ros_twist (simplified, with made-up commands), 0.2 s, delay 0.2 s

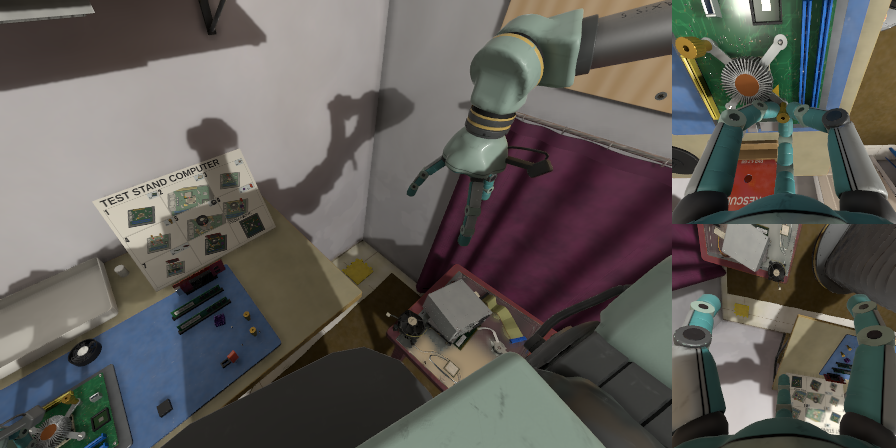R 340 -394 1146, 0 0 -100, 0 100 0, 142, tips 0 -82 147, 71 41 147, -71 41 147. L 347 440 861, 0 1 -100, -73 -68 0, 9, tips 0 12 146, 11 -8 146, -11 -4 146. Base. Camera 97 -34 1476, 63 -30 -71, -43 -90 0

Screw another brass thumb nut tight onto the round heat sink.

right_twist: {linear: {x: 0.000, y: 0.000, z: 0.000}, angular: {x: 0.00, y: 0.00, z: 0.00}}
right_gripper: {position: 0.142}
right_thumb: {thumb_x: 0.000, thumb_y: 0.000, thumb_z: 0.000}
right_index: {index_x: 0.000, index_y: 0.000, index_z: 0.000}
right_middle: {middle_x: 0.000, middle_y: 0.000, middle_z: 0.000}
left_twist: {linear: {x: 0.004, y: 0.001, z: 0.021}, angular: {x: 0.00, y: 0.00, z: 0.00}}
left_gripper: {position: 0.017}
left_thumb: {thumb_x: 0.000, thumb_y: 0.017, thumb_z: 0.000}
left_index: {index_x: 0.017, index_y: -0.007, index_z: -0.003}
left_middle: {middle_x: -0.015, middle_y: -0.011, middle_z: -0.001}
cmd_vel: {linear: {x: 0.000, y: 0.000}, angular: {z: 0.00}}
